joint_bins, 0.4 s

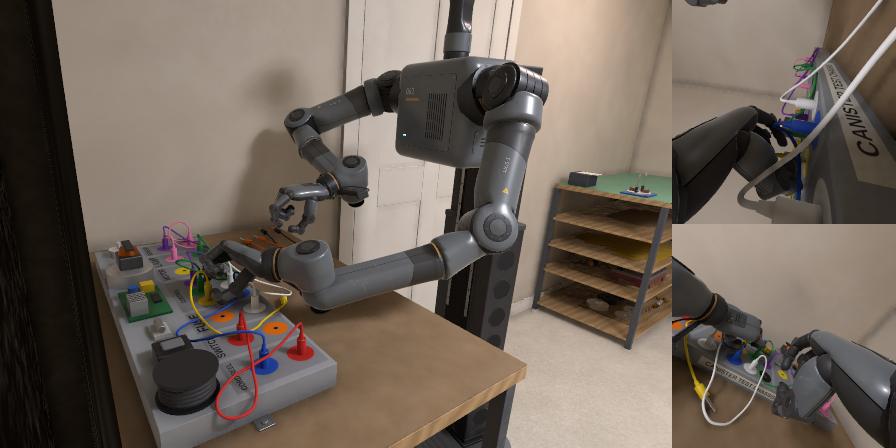R joints 60 40 -100 118 -13 -87 113, 502 21 136, 49 4 -87, 87 4 49, 9, tips 18 28 108, 26 65 108, 6 44 75, -13 40 67. L joints 16 20 -20 67 -56 25 33, 688 122 71, 82 -13 -55, -19 86 -48, 13, tips 24 -25 107, 26 -64 109, 6 -44 78, -13 -40 67. Torso joints 752. Base. Camera 762 864 408, -40 -87 -28, -91 41 4

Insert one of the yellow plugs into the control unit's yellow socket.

128 128 128 128 128 128 128 25 128 128 128 128 128 128 128 128 128 128 128 128 129 130 127 129 128 127 130 25 123 126 129 128 128 128 128 128 126 128 128 128 128 128 128 128
